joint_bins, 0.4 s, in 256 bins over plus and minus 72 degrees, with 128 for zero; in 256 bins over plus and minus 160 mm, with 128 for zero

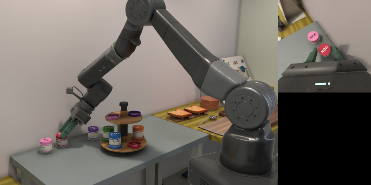R joints -30 61 66 56 37 90, 606 410 853, 12 66 -74, 98 -18 0, 51. Torso joints 486. Camera -567 652 1309, 87 -42 -24, -43 -90 1

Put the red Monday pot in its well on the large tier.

127 132 126 131 126 125 117 128
